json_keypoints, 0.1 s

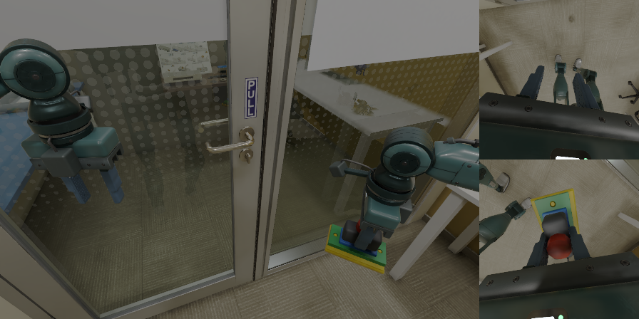R 399 -253 1000, 0 0 -100, 89 -45 0, 33. L 397 240 1120, -1 -1 -100, 0 -100 1, 50. Base. Head 0 37. Camera 116 -1 1404, 80 0 -60, 0 -100 0
{"right": {"points": [399.0, -253.4, 1120.2, 375.2, -241.5, 1000.2, 423.0, -265.4, 1000.2]}, "left": {"points": [398.1, 240.7, 1240.2, 396.8, 205.1, 1120.4, 396.4, 274.7, 1119.9]}, "base": [0.0, 0.0, 0.000], "head": [-0.002, 0.640]}

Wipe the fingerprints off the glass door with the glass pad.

{"right": {"points": [399.2, -252.5, 1121.0, 390.4, -248.2, 1001.0, 408.3, -257.1, 1001.0]}, "left": {"points": [398.3, 241.7, 1239.9, 397.0, 205.9, 1120.2, 396.7, 275.6, 1119.6]}, "base": [2.5, 7.9, 0.029], "head": [0.000, 0.640]}
